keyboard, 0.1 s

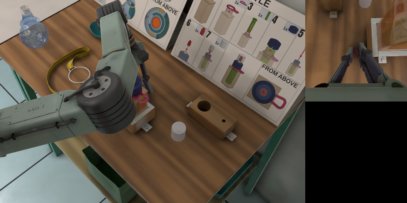R -24 834 668, 35 86 -37, -73 0 -68, 15. Camera 863, 0 80 60, 100 0 0

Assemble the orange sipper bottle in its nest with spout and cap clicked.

> r12 x15
